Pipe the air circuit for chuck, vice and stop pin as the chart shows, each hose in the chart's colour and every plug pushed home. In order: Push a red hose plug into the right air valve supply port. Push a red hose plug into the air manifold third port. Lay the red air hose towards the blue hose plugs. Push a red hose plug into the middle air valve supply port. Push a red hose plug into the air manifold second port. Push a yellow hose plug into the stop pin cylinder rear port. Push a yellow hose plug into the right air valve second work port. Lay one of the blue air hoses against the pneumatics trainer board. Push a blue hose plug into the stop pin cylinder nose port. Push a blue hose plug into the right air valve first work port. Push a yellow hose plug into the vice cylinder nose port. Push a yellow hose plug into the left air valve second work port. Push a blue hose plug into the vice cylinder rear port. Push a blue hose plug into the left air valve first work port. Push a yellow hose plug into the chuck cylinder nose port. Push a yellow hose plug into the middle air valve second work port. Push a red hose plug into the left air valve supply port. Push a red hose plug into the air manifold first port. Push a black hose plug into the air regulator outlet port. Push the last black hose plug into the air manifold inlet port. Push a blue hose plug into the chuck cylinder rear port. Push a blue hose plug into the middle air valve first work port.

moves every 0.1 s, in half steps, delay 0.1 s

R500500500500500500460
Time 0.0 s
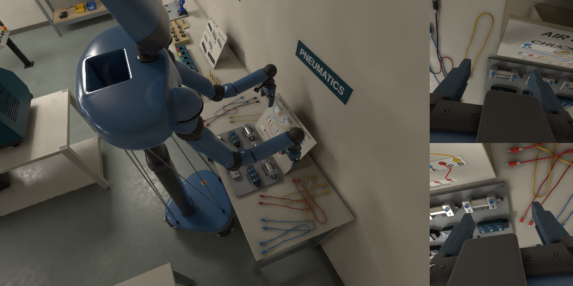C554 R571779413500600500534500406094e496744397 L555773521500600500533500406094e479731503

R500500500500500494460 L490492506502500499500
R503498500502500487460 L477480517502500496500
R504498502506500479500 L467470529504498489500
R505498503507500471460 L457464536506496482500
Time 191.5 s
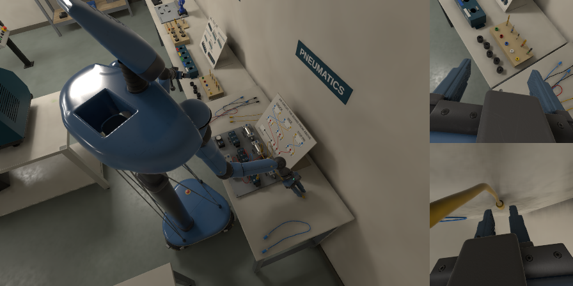C554 R593826382555564446570500572023e485769399 L420749573526564572594500466094e386771481

R505512496
hold
R499502498
hold
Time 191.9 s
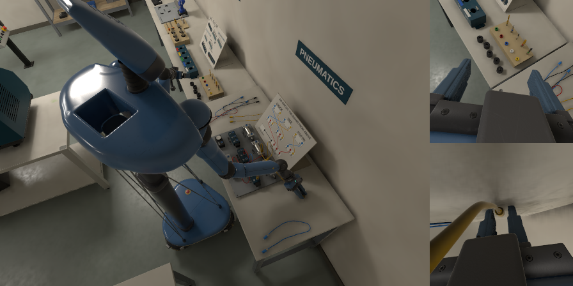C554 R595828381555564447570500572022e486769399 L420749573526564572594500466094e386771481

hold
R499502498500500500478
hold
hold
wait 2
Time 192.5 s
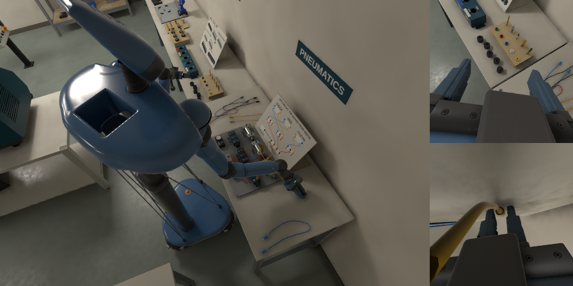C554 R594828381555564446570500572012e486769399 L420749573526564572594500466094e386771481

hold
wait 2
R501480502503500500500
R497454505506502498500
R489432515512504495500
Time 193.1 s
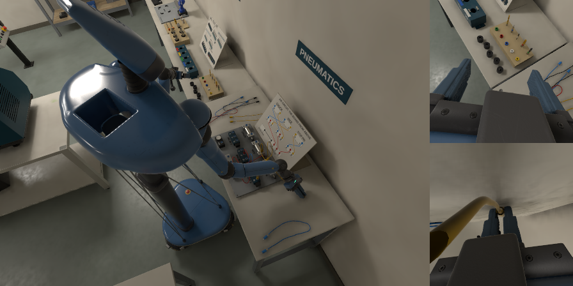C554 R594825381555565447570499572011e484770399 L420749573526564572594500466094e386771481

R477420525519506492500
R460422542528510489500
R447432558538514489500
R438448572545516488500
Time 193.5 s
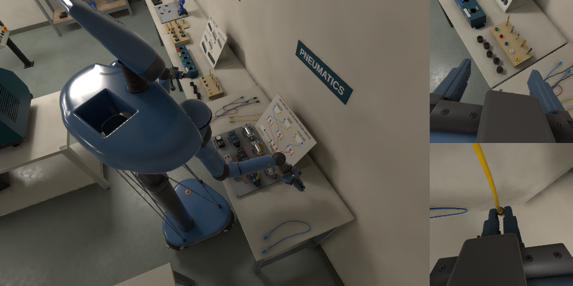C554 R587809389557570456573482565011e474772398 L420749573526564572594500466094e386771481

R430460581548518488500
R425468585549520490500
R424472589549522492500
R422474590549522495500
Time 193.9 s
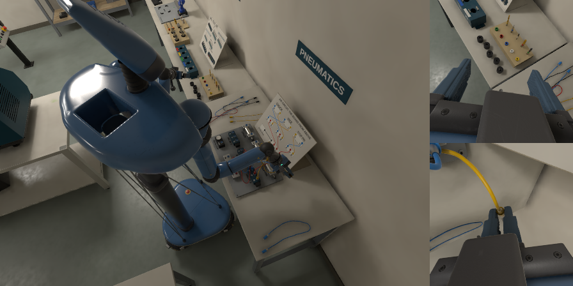C554 R571800407558577475578455543011e462772395 L420749573526564572594500466094e386771481

R421476589550522497500
R421476589550522500500
R421474589548522504500
R422476590546522505500
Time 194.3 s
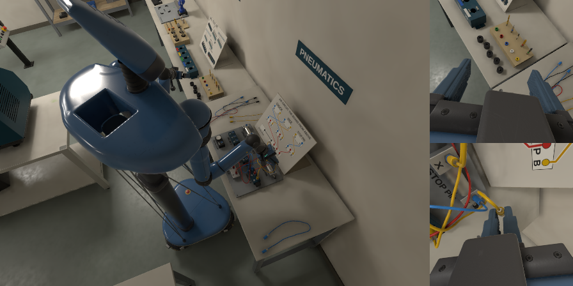C554 R553794426557582495582444510011e455772390 L420749573526564572594500466094e386771481

R422476590548522506500
R421476592548522509500
R421474592546522511500
R421474592546522513500
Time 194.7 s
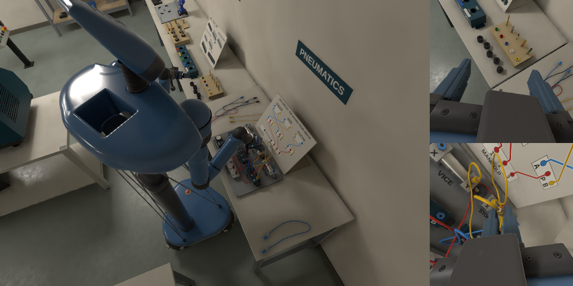C554 R536788446553583514584451476011e453771385 L420749573526564572594500466094e386771481

R421476592546522516500
R421484592547522518500
R421496592547522521500
R425522585542520522500
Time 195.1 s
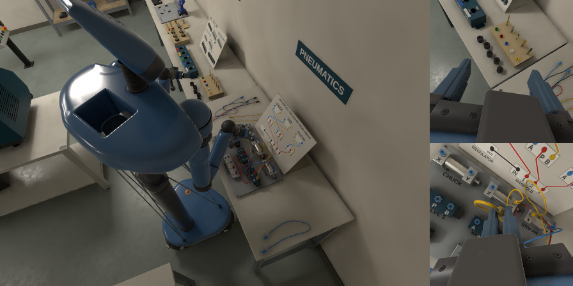C554 R518784466548581534582474449011e457771382 L420749573526564572594500466094e386771481

R435552574535516520500
R455584552526512515500
R474600531516508510500
R486584515510502505500
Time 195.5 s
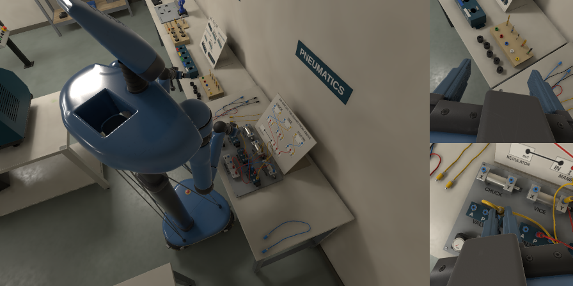C554 R506797479542578547577497436011e458770377 L420749573526564572594500466094e386771481

R494558505
R497530500501500502500
hold
R500502500
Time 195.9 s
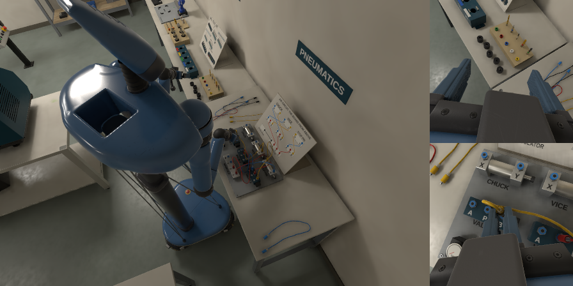C554 R504808480541577549576500436011e457770376 L420749573526564572594500466094e386771481

hold
hold
R500512500
R498526501
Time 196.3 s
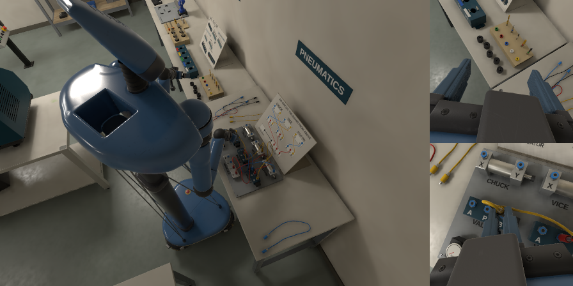C554 R504808481541577549576500436011e457770376 L420749573526564572594500466094e386771481

R498528501
R500522500
R499518498
R500514500
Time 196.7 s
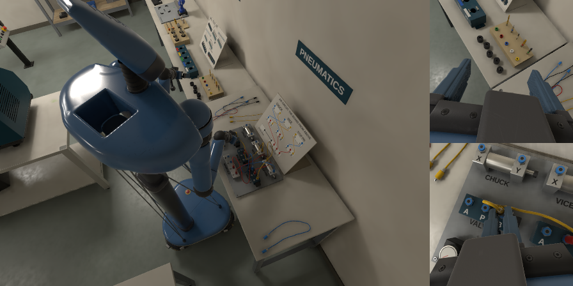C554 R504814481541577549576500436011e457770375 L420749573526564572594500466094e386771481

R500516500
R500522500
R502526499
R502528499
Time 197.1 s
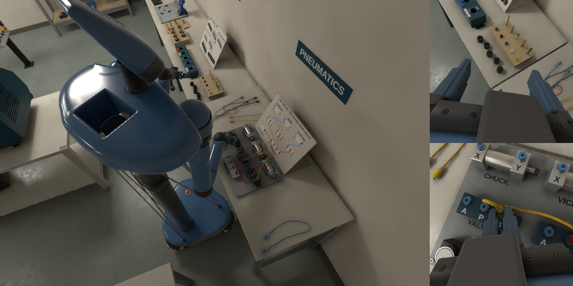C554 R504816481542576550576500436011e457770375 L419748573526564572594500466094e386771480

R500528497
hold
hold
R499510498495500504515
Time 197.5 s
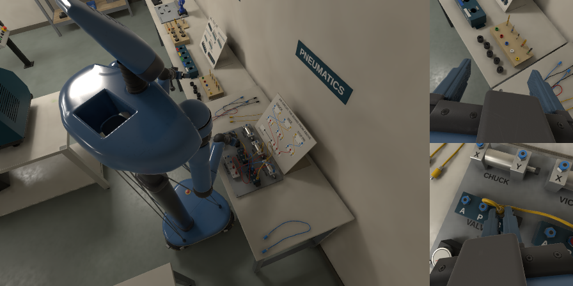C554 R504817481542575551577500436011e457770375 L419748573526564572594500466094e386771480

R499502498
hold
R499500498
hold
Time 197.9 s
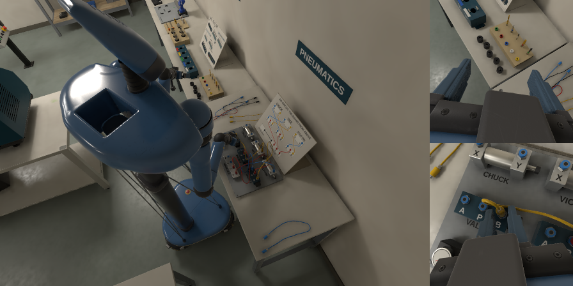C554 R504817481541577549577500436026e457770375 L420749573526564572594500466094e386771481

hold
hold
hold
R493474492
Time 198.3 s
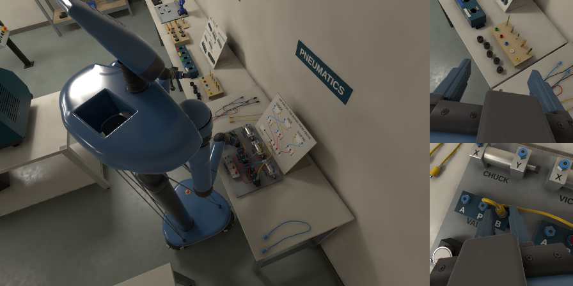C554 R504817481541577549576500436026e457770375 L420748573526564572594500466094e386771481

R486444483497500500500
R489416478493498498500
R502398475489498496500
R535400470482502494500
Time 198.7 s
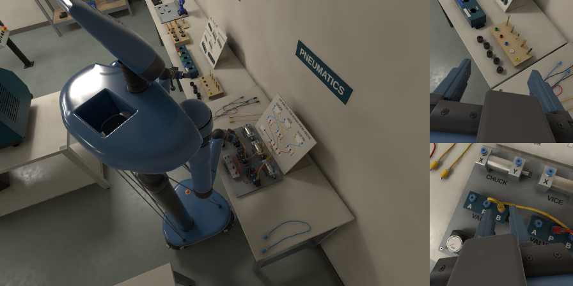C554 R503799476542578546577496437026e457769374 L420748573526564572594500466094e386771481

R569416467477506491500
R594440459474512491500
R606462449471516491500
R608476439472520492500
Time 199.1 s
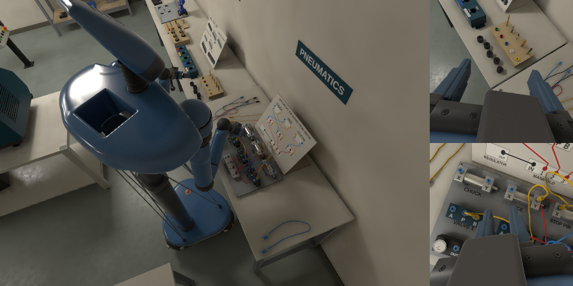C554 R521785467550582527572479433026e459772387 L420749573526564572594500466094e386771481

R605484429472522495500
R600490420472522498500
R595494414473522499500
R589498408473522499500
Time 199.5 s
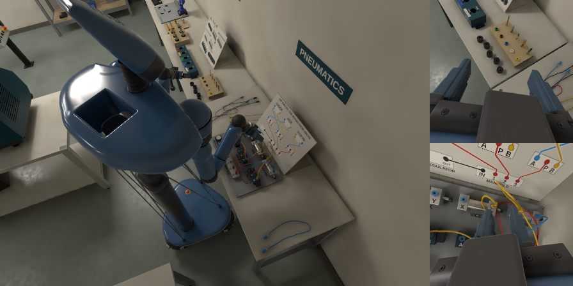C554 R543783450553585502560464429026e465772398 L420749573526564572594500466094e386771481

R583502403473522502500
R573504395472522508500
R567504390474522509500
R557508385474522512500
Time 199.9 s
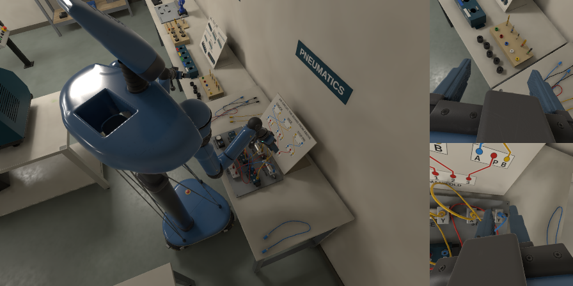C554 R560784428548585477551452428026e473771402 L420749573526564572594500466094e386771481

R547510383473520515500
R540514381476518518500
R532516380476518521500
R521520377477518525500
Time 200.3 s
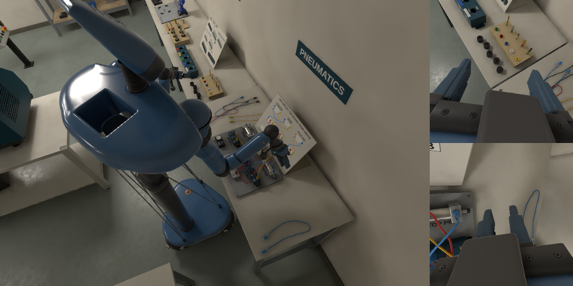C554 R570787402531584456548446431026e483770403 L420749573526564572594500466094e386771481

R512522376479518528500
R500528377480516533500
R489532380483514536500
R481536382486512539500
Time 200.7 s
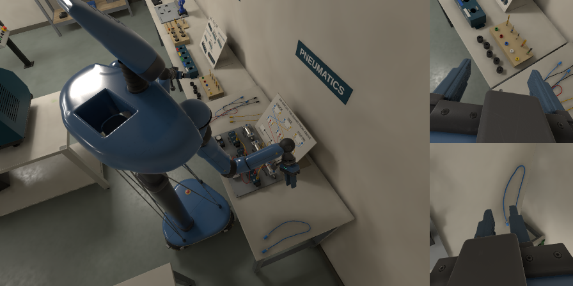C554 R570793375504581442553448432026e491768399 L420749573526564572594500466094e386771481

R470540386488510542500
R459544390492508546500
R450548398496508548500
R438552406500508550500
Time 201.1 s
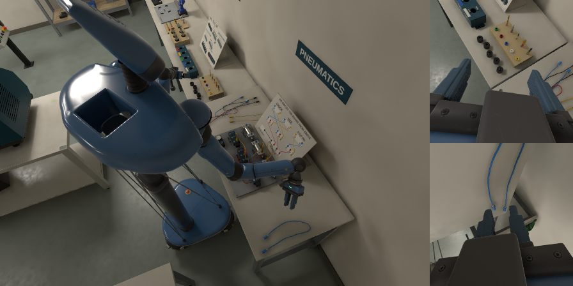C554 R562803351473573438563464431026e498765393 L420749573526564572594500466094e386771481

R429554414503506550500
R421558426508506549500
R418560441511506546500
R435548461509506532500
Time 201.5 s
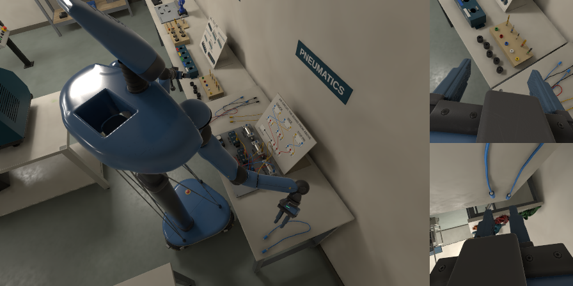C554 R545816335445561443568493427026e502763386 L420749573526564572594500466094e386771481

R457534481504504517500
R478518493502502509500
hold
hold
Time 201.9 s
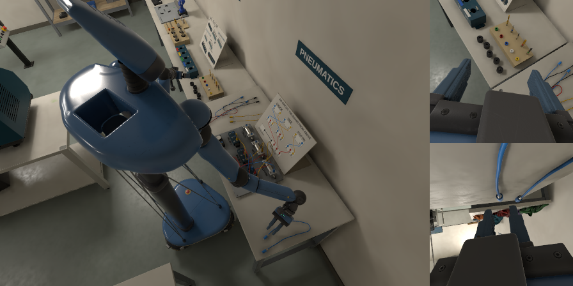C554 R539821332438557446566501425026e502763385 L420749573526564572594500466094e386771481

hold
R485514486500504500496
R471528475500508500500
R471530475
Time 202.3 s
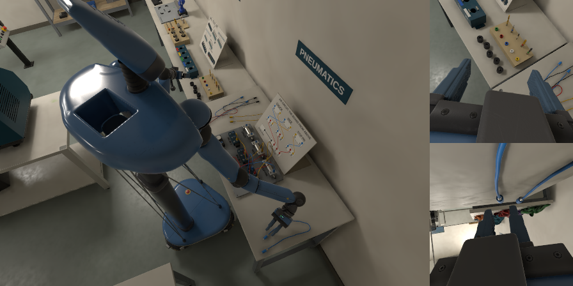C554 R536824329437557448564501423026e502763383 L420749573526564572594500466094e386771481

R480524483499502498500
R487518490
R493512495
hold
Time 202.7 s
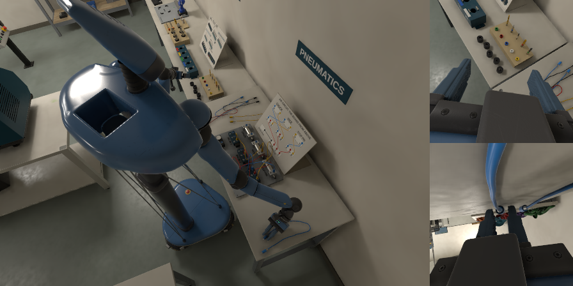C554 R533828327436557448563500423023e501763382 L420749573526564572594500466094e386771481

R500502500
hold
hold
R500502500502500499477
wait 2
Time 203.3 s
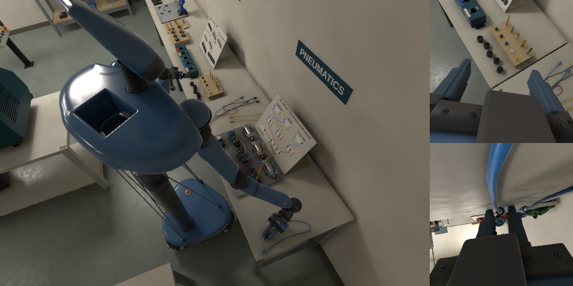C554 R533828327437557448563500423022e501763382 L420749573526564572594500466094e386771481

R500502500500500500500
hold
R500502497
hold
hold
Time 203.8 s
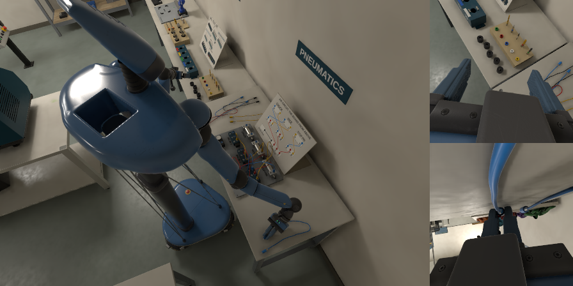C554 R533828327436557448563500423011e501763382 L420749573526564572594500466094e386771481

R498484494
R498462491500498500500
R498436489497494500500
R500416487496490501500
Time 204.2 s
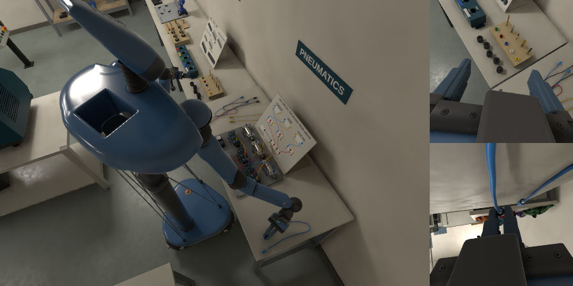C554 R533820325438557446565499424012e497765383 L420748573526564572594500466094e386771481

R503404492496484501500
R510400499493476501500
R521398509489466502500
R530396516484458503500
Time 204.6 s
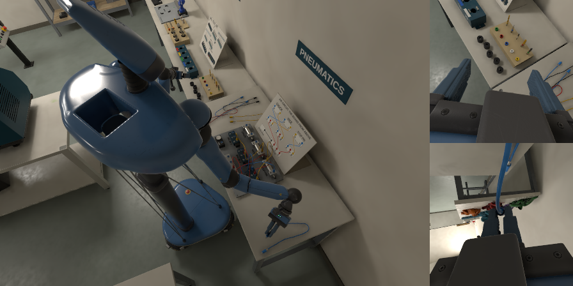C554 R535798325450555433578496438012e489768388 L420749573526564572594500466094e386771481

R538394523481452503500
R542396527480450504500
R542396530478450505500
R544394530475450505500
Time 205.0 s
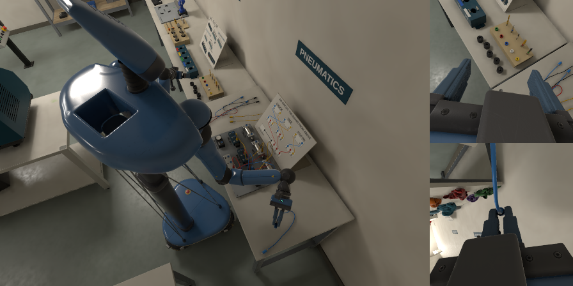C554 R544775331478543412595491471012e481771393 L420749573526564572594500466094e386771481

R547392531473450505500
R546392532473450505500
R544388530472452508500
R542386527472458508500
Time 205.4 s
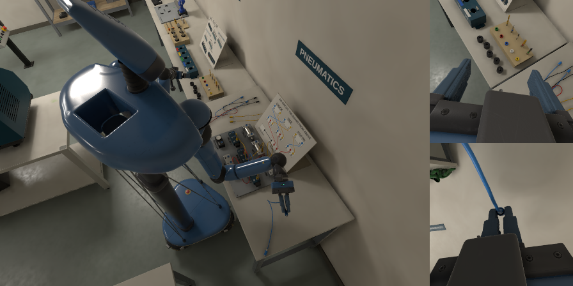C554 R554751338511524404599493510012e475771395 L420749573526564572594500466094e386771481

R532388522477468504500
R523394515483476502500
R515408508489484502500
R511420507493490501500
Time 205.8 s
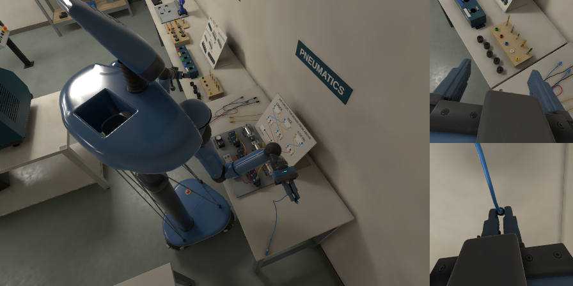C554 R559728341529512405596498529012e479771396 L420749573526564572594500466094e386771481

R507434505494494500500
R503444503
R501448502497498500500
R503452500
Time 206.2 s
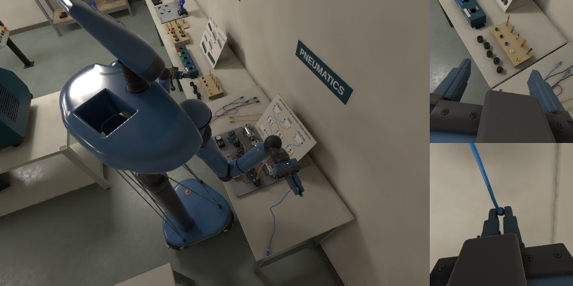C554 R560715342532510406595499532012e488769396 L420749573526564572594500466094e386771481

R503458500498498501500
R501462502
R501464502
R500462500499498498500
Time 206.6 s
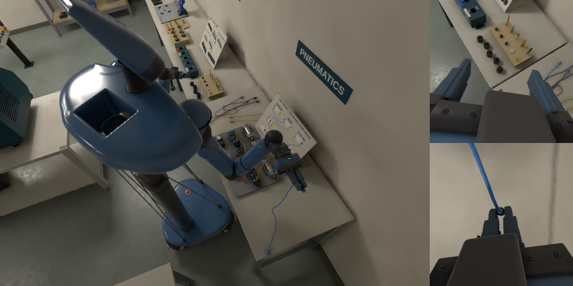C554 R560706342533509406594500533012e496766396 L420749573526564572594500466094e386771481

R500464500
R500466500
R500468500
R500470500
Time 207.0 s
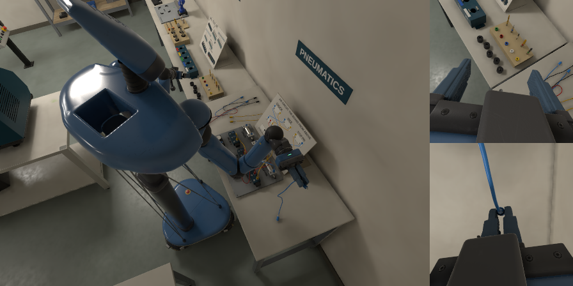C554 R560698342534509406594500534012e502763397 L420749573526564572594500466094e386771481

R500470500
R500470500
R500476500
R500484500
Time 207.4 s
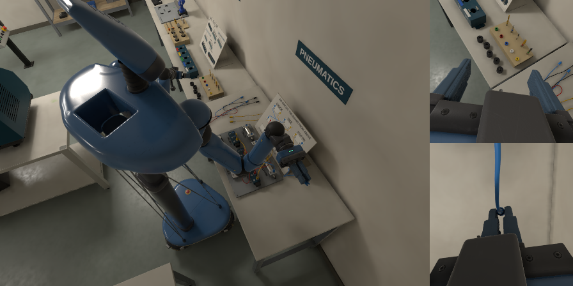C554 R560692343534509406594500534012e508760397 L420749573526564572594500466094e386771481

R498496504
R498508507
R498518510
R496526511
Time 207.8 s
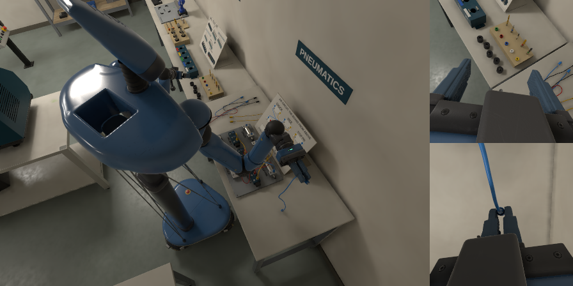C554 R560694344534509406594500534012e507761398 L420749573526564572594500466094e386771481

R496526514
R498522513
R498512507
hold
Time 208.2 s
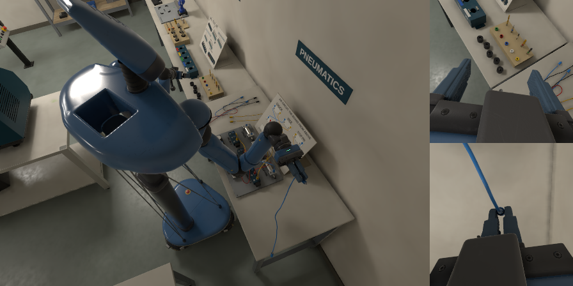C554 R559698346534509406594500534012e502764399 L420749573526564572594500466094e386771481

hold
hold
hold
hold
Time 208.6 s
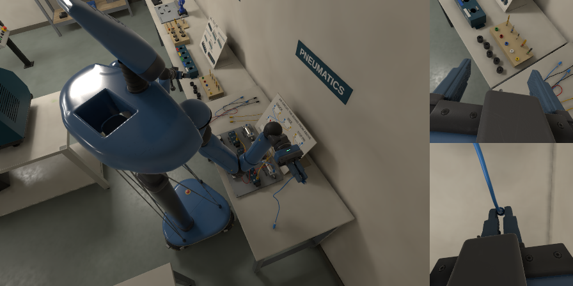C554 R560698346534509406594500534012e502764399 L420749573526564572594500466094e386771481

hold
hold
hold
hold
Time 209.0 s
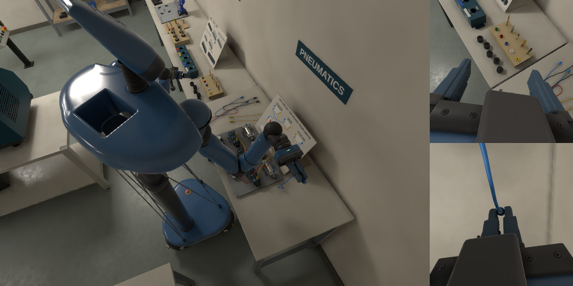C554 R559698346534509406594500534012e502764399 L420749573526564572594500466094e386771481

hold
hold
hold
hold
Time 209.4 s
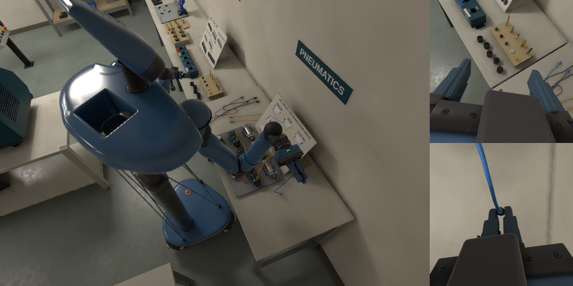C554 R559698346534509406594500534012e502764399 L420749573526564572594500466094e386771481

hold
hold
hold
hold
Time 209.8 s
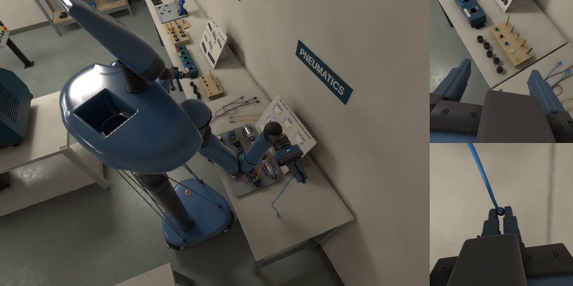C554 R559698346534509406594500534012e502764399 L420749573526564572594500466094e386771481

hold
hold
hold
hold
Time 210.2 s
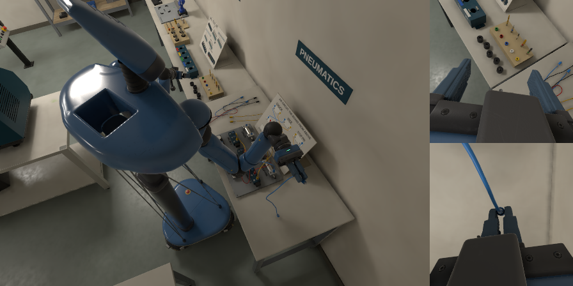C554 R559698346534509406594500534012e502764399 L420749573526564572594500466094e386771481

hold
hold
hold
hold
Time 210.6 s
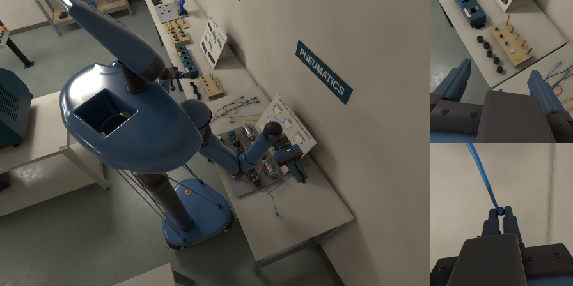C554 R559698346534509406594500534012e502764399 L420749573526564572594500466094e386771481

hold
hold
hold
hold
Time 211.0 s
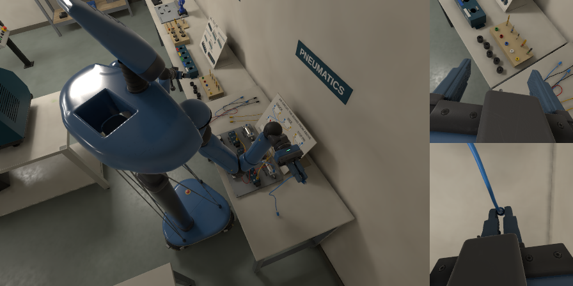C554 R559698346534509406594500534012e502764399 L420749573526564572594500466094e386771481

R500476500
R500452500
R500450500
R500458500
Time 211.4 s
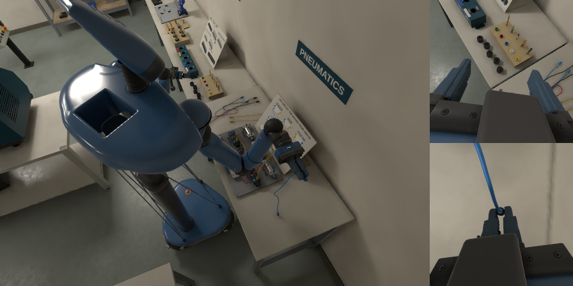C554 R560691346534509406594500534012e510759399 L420749573526564572594500466094e386771481

R500474500
R500490500
hold
R499498498
